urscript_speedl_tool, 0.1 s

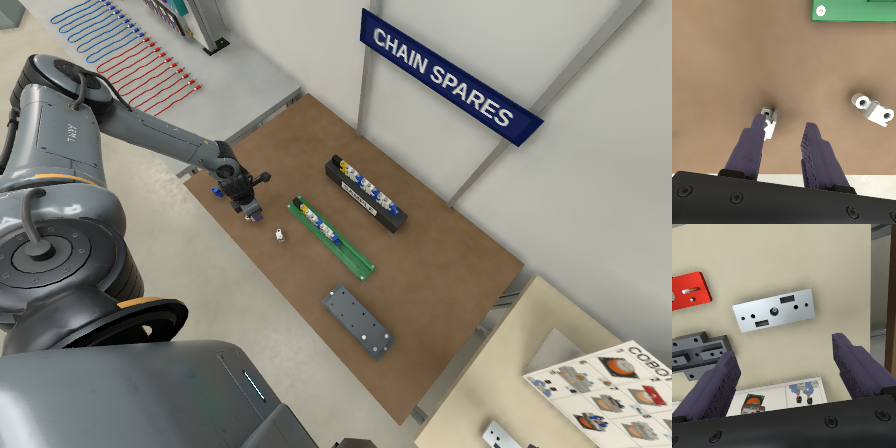R 463 734 -288, 0 100 0, -68 0 73, 94. L -276 851 373, 0 100 0, 57 0 -82, 38. Base. Head 47 69. Camera 920, 0 93 36, 100 0 0

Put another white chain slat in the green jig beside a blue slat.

speedl(in_tool([0.000, 0.000, 0.000, 0.00, 0.00, 0.00]), a=5) # right
rq_move(0) # right
speedl(in_tool([-0.035, -0.031, 0.017, -0.01, 0.02, 0.32]), a=5) # left
rq_move(152) # left
set_base([0.000, 0.000, 0.00])
set_head([0.00, 0.00])
